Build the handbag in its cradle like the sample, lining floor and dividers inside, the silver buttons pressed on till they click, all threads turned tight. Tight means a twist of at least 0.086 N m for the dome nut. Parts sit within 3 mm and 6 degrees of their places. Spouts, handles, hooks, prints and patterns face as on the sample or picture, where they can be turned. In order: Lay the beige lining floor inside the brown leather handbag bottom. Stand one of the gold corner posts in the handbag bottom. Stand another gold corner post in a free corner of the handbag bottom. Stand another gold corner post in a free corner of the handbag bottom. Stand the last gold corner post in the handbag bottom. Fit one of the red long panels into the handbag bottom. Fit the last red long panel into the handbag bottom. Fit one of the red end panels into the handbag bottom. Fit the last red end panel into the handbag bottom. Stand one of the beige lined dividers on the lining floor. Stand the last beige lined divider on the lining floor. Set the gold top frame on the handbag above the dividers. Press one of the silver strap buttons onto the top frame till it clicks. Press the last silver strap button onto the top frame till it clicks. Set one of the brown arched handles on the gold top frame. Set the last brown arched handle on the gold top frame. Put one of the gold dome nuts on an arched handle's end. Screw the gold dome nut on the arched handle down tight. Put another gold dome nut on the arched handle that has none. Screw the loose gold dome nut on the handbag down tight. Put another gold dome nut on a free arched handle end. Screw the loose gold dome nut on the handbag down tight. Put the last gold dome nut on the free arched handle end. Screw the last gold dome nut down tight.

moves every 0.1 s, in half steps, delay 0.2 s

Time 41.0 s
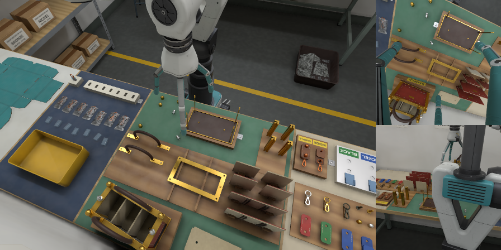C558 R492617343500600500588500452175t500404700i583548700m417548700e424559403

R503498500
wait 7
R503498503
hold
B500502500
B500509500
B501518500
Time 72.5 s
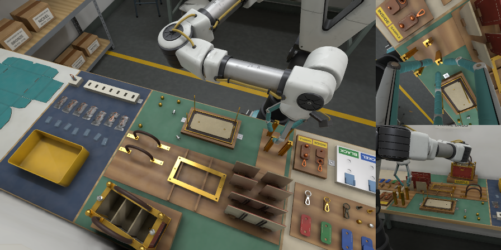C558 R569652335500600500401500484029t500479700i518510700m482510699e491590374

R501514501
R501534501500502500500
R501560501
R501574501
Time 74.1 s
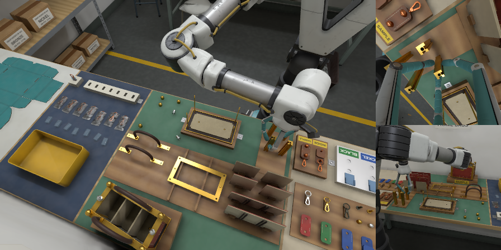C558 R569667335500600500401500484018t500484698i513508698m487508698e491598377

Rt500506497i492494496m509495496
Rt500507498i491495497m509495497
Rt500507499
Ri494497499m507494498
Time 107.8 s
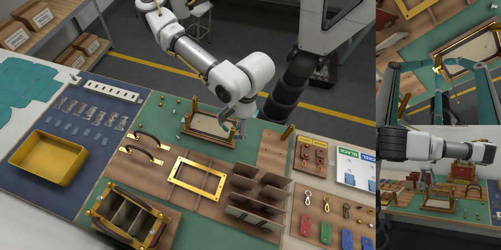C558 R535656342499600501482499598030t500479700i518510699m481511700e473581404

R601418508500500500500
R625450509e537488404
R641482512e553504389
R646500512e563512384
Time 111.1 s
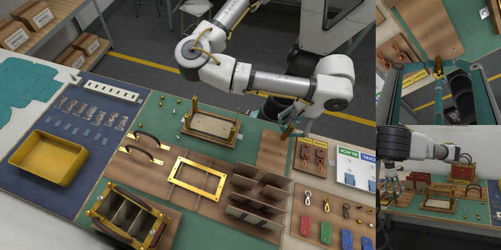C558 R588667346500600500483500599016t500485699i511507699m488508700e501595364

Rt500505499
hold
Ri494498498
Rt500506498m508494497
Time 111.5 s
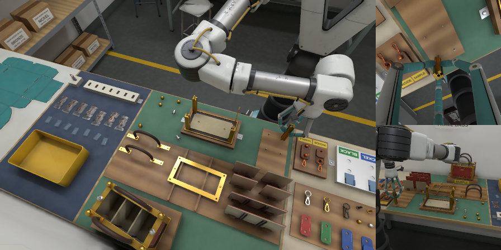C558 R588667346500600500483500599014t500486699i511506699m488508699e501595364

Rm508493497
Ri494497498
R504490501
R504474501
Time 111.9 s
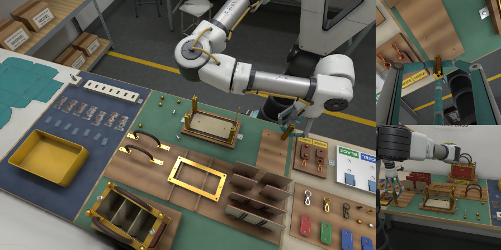C558 R588667346500600500483500599014t500486699i510506699m488508699e501595364

R497452503
R482432508
R462414514
R446402521
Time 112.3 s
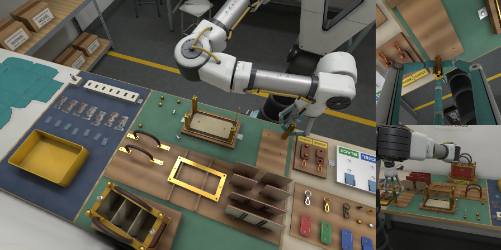C558 R588664346500600500483500599014t500486699i510506699m488507699e501593363

R432396527t500507498i493497498m509492496
R419398532i492496497m510491496
R409408534
R400420538t500508498
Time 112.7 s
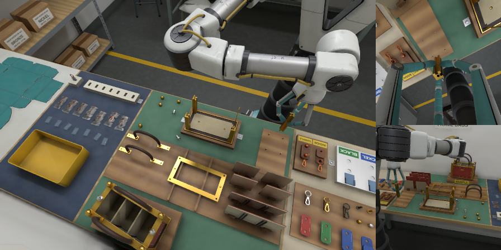C558 R580650349500600500483500599014t500486699i510506699m488507699e494585367

R394434541
R387448543501498501500e419458642
R389464545
R396480540i494496498
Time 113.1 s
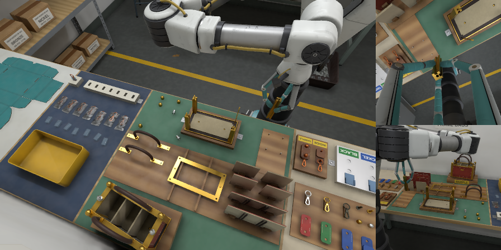C558 R565637354500600499483501599013t500486699i509506698m488507699e481576382

R414494535
R436502525
R458506516
hold
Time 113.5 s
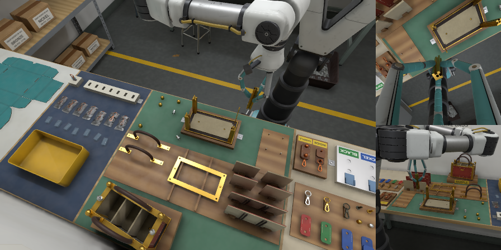C558 R547632361500600500483500598013t500486699i509506699m488507699e472572405

hold
hold
hold
R503500500500498500500
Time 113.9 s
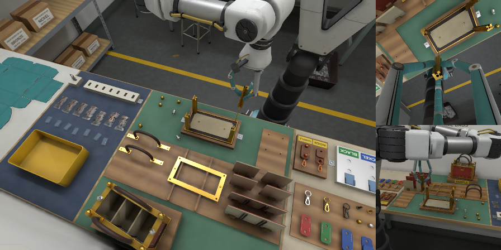C558 R541633363500600500482500598013t500486699i509506699m488507699e470572412

R500502500500496497500
R497506500500494494500
R499510501
R501512501
R503512500
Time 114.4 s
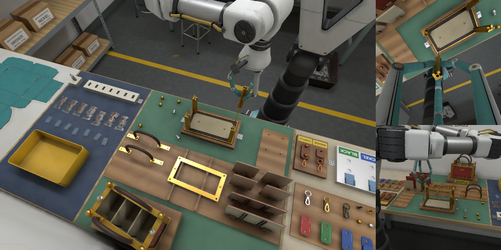C558 R541634363502600500480500598013t500486699i509506699m488507699e469573415

R503510500
hold
hold
Ri495497498m511492495
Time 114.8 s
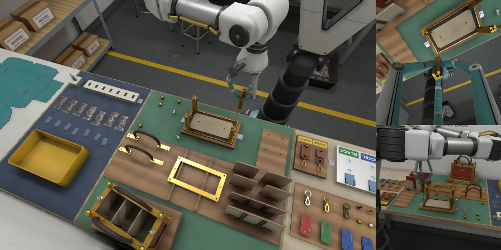C558 R541636363502600500480500598013t500486699i509506699m488507699e469574415

hold
hold
R504518501
R504542501
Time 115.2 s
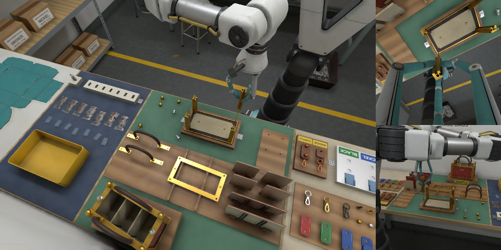C558 R541637363502600500480500598013t500486699i510506699m488507699e469574416

R504576501
R503598500
R504608501
R504602501e504540520
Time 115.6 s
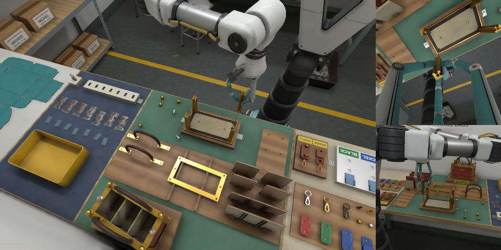C558 R541642363502600500480500598013t500486699i510506699m488507699e470576416

R504582501e503526514
R504558501
R503534500
hold
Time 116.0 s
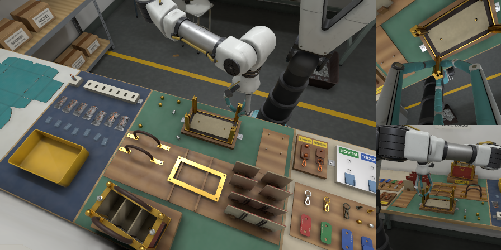C558 R541659363503600500480500598013t500486699i510506699m488507699e471583418

R500504500
R499498499499500501500
R497498497t499508497i495498498m509491496
R499500499
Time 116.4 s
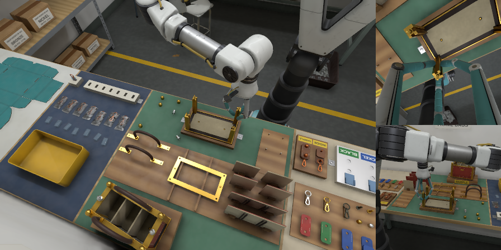C558 R541663363502600500480500598013t500486699i510506699m488507699e471585418

R500502500t499507498i497499499m508492497
Rt500505498i499500500m507493497
R501504501
Rt500506498m509493496
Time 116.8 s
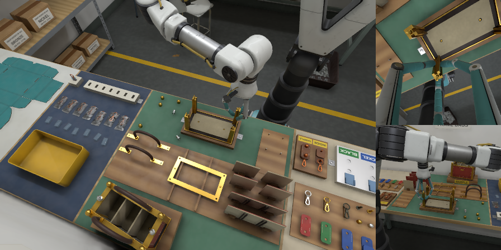C558 R541664363502600500480501598014t500486699i509506698m488507699e471585418

R504502501
R506500503
Rt500507498i497498499
R506498503t500505499i499499500m506495498
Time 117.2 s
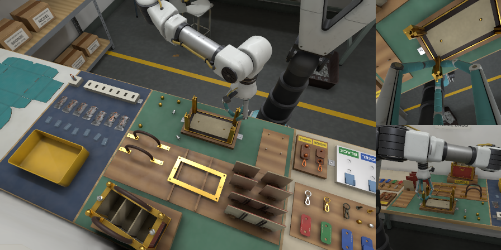C558 R541664363502600500480501598014t500485699i510506699m488506699e471585418

Rt500502500i499500500m502498500
Rt500499500i500501500m499500500
Rt500499500i501501500m499500500
Rt500498500i502501500m498500500
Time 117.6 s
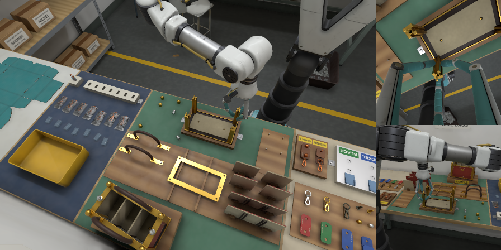C558 R541664363502600500480501598015t500485699i511506699m488507700e471585418

Rt500498500i502501500m498501500
Rt500495500i506503500m496502500
Rt500496500m496503500
Rt500498500i504502500
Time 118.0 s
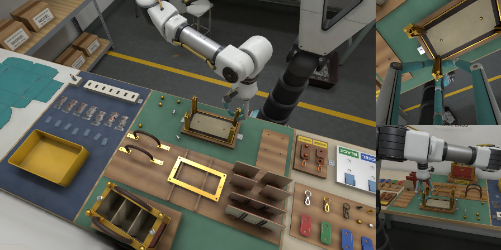C558 R541664363502600500480501598020t500482699i512508699m485508700e471585418

Ri502501500
hold
hold
R503480500
R503456500
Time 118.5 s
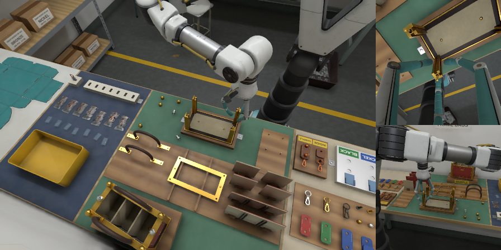C558 R541664363502600500480501598030t500479699i518511699m481511700e471585418

R503422500500506500500
R504396498501512501500
R504378484501520501500
R507374463501526501500t500502500i498499500m502499500
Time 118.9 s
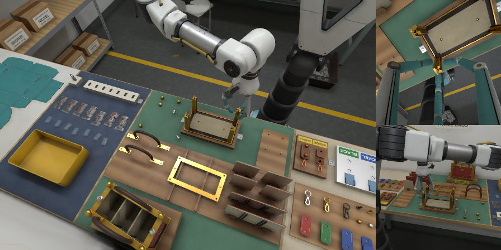C558 R541657363502600499481501598030t500479699i518511699m481511700e470583418

R508398426501528501500t500504499i496497499m506497498e508462432
R512434392501530501500t500502500i499499500m502499500e517472407
R514474366501528501500t500503499i497498499m504498499
R515504356501526501500t500499501i501501501m498501501
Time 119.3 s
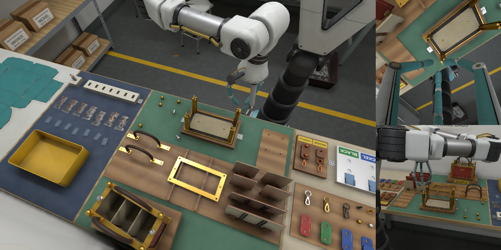C558 R541639356501600500494500600023t500482699i516509699m485509699e470576411

R513520352500524500500
R513528352499524501500
R513530352499522501500
R513530352499522501500
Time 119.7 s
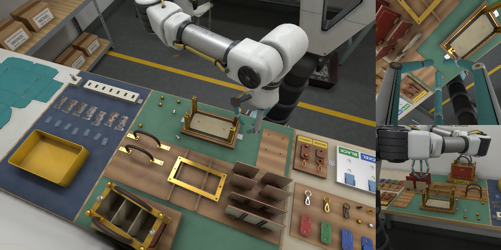C558 R543639333501600501509499600025t500481700i516509700m484509700e476576393

R513528352499522501500
R513528355497522503500
R514528358496522502500
R512526365496522502500
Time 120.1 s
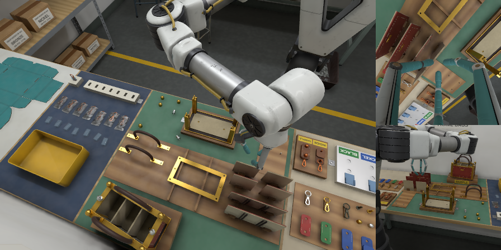C558 R545644309501600502521498598025t500481700i516510700m484510700e485578377

R510522385496518502500
R509518408499514501500
R507510442499510501500
hold
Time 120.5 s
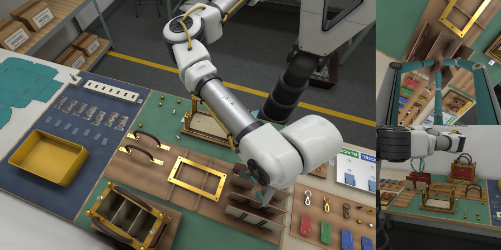C558 R546649288501600501532499595025t500481700i516510700m484510700e496579363

hold
hold
hold
hold
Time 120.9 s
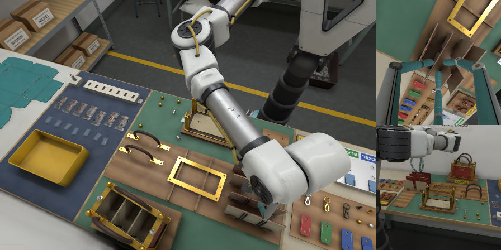C558 R547650283500600501536499593025t500481700i516510700m484510700e501579359

R504512501
R507526501499498501500
R507546501
R506558500
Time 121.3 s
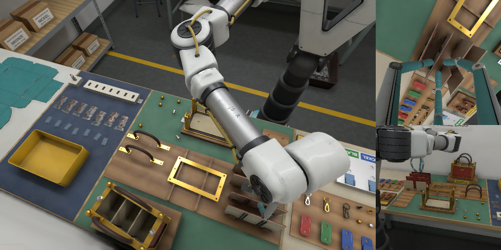C558 R547651283500600501535499594025t500481700i516510700m484510700e501580359

R506556500
R504548501
R504528501
hold
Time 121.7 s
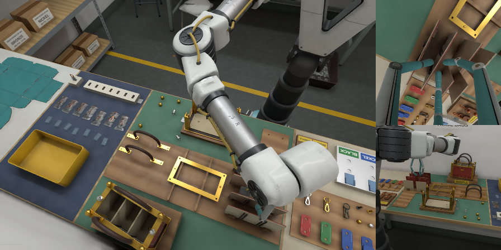C558 R547660283500600500535500594025t500481700i516510700m484510700e502584359

hold
Rt500504500i497498500m503498500
Rt500506500i495497500m505497500
Rt500506500i495497500m505497500
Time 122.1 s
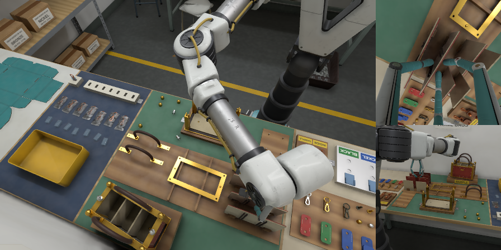C558 R547662283500600500535500594025t500481700i516509700m484509700e502585359

Rt500506500i495497500m505497500
Rt500506500i495497500m505497500
Rt500506500i495497500m505497500
Rt500501500i499499500m505497500
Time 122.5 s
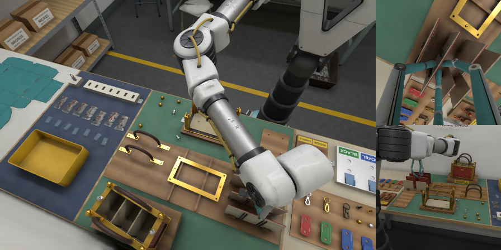C558 R547662283500600500535500594008t500490700i509505700m491505700e502585359

Rt500500499m506496499
Rt500505498i496497498m504497498
Rt500510497i490494496m508495496
Rt500514495i486492494m513492493
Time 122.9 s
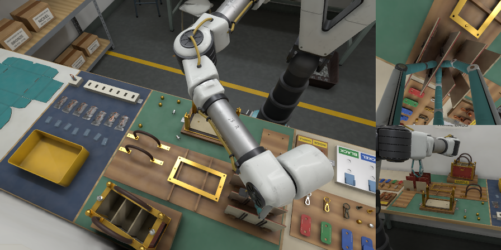C558 R547662283500600500535500594006t500490700i508505700m494504700e502585359

Rt500514495i486491494m514490493
hold
Ri488490494
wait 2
R503480500
R503460500500496500500
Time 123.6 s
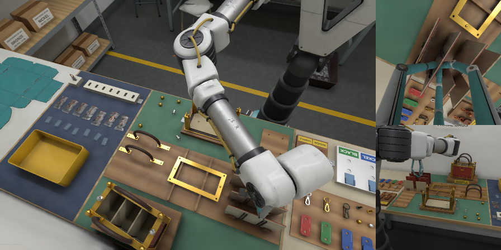C558 R547662283500600500535500594001t500492699i505504699m496504699e502585359

R503432500500482500500
R501412501501462499500
R501394501501438499500m512489494
R501384501501422499500
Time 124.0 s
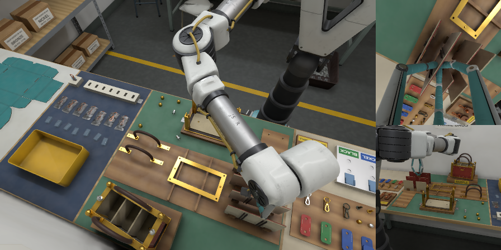C558 R547656283500600500530500595001t500492699i505504699m496505699e502583359

R504378501501412499500
R503378503501408499500
R499386510501406499500
R495398517501404499500
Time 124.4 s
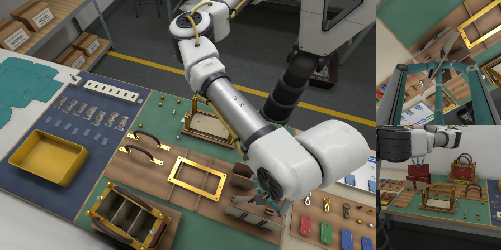C558 R547636283501600501483499599001t500492700i505504699m495504699e501571358

R487418532500404500500
R479434543500404500500
R473456559501406499500
R466472572501406499500
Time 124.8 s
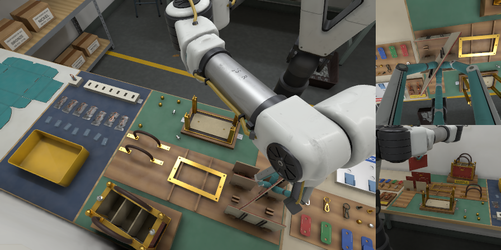C558 R546623285501600501441499581001t500492700i505504699m495504699e499565359

R460492585501406499500
R455504597501404499500
R451514604503404497500
R448518607503404497500
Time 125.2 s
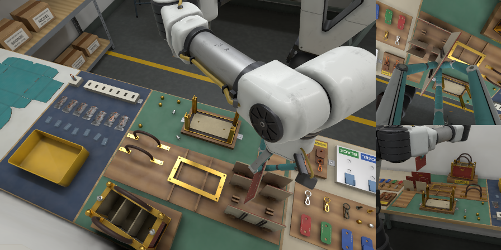C558 R540619297500600501409500540001t500492700i505504699m495504699e492563366

R448520607503406497500
R448520607501406496500
R449520606501406496500
R449520606501406496500
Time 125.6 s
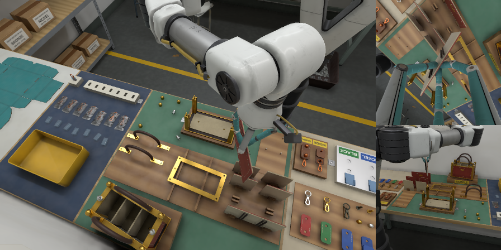C558 R530622316501600502402501483001t500492700i505504699m495504699e479567385

R449520606501406499500
R449520606501406499500
R452520603501408499500
R455518597501412496500e475500616
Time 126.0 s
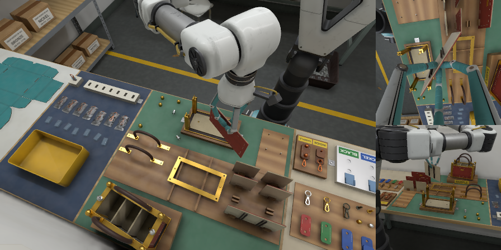C558 R523625331501600503419503441001t500492700i505504699m495504699e473569398

R461514584501424496500i489491495m511488494
R469510566503440497500
R482506543501462499500
hold
